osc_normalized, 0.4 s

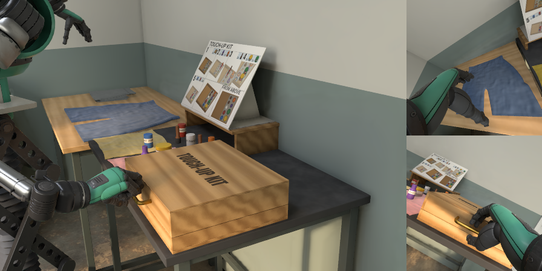R 68 -540 78, 67 6 -74, 73 -23 65, 25, tips 15 27 124, 23 67 125, 6 67 125, -10 40 66, -21 39 60. L 479 287 383, 0 0 -100, -100 1 0, 96, tips 15 12 123, 21 -106 124, 4 -106 125, -13 -107 122, -28 -104 102. Base. Camera -451 -1261 509, 70 64 -31, 66 -75 -3

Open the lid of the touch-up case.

[0.047, 0.007, -0.034, -0.005, -0.005, 0.000, 0.48, 0.000, 0.000, 0.000, 0.000, 0.000, 0.000, 0.000, 0.000, 0.000, 0.000, 0.000, 0.000, 0.000, 0.000, 0.000, 0.000, 0.000, 0.000, 0.000, 0.000, 0.000, -1.00, 0.000, 0.000, 0.000, 0.000, 0.000, 0.000, 0.000, 0.000, 0.000, 0.000, 0.000, 0.000, 0.000, 0.000, 0.000, 0.000, 0.000, 0.000]
